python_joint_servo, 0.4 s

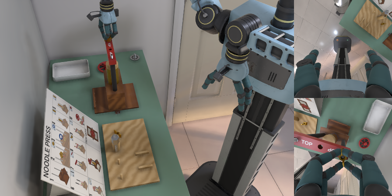R joints 36 125 -68 88 123 -65 66, 223 -672 340, 5 0 -100, -25 -97 -1, 0, tips 18 -10 127, 19 5 126, -19 9 128, -19 -6 127. L joints 123 18 -89 115 -57 87 7, 285 -14 472, 0 0 -100, 0 -100 0, 112, tips 19 66 131, 19 -66 131, -19 -66 131, -19 66 131. Torso joints 901. Base. Camera 906 263 1083, -50 -50 -71, -71 70 1
right.servo_j([0.625, 2.189, -1.188, 1.537, 2.151, -1.138, 1.156])
right.gripper.move(0.000)
right.move_thumb(0.018, -0.010, 0.127)
right.move_index(0.019, 0.005, 0.126)
right.move_middle(-0.019, 0.009, 0.128)
right.move_ring(-0.019, -0.006, 0.127)
left.servo_j([2.142, 0.315, -1.545, 2.012, -0.993, 1.523, 0.119])
left.gripper.move(0.112)
left.move_thumb(0.019, 0.066, 0.131)
left.move_index(0.019, -0.066, 0.131)
left.move_middle(-0.019, -0.066, 0.131)
left.move_ring(-0.019, 0.066, 0.131)
torso.move(0.901)
base.move(0.000, 0.000, 0.000)

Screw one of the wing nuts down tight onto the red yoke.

right.servo_j([0.465, 2.233, -1.160, 1.538, 2.294, -1.056, 2.041])
right.move_thumb(0.019, 0.013, 0.114)
right.move_index(0.019, -0.026, 0.101)
right.move_middle(-0.019, -0.027, 0.100)
right.move_ring(-0.019, 0.027, 0.099)
left.servo_j([2.141, 0.315, -1.546, 2.010, -0.993, 1.523, 0.118])
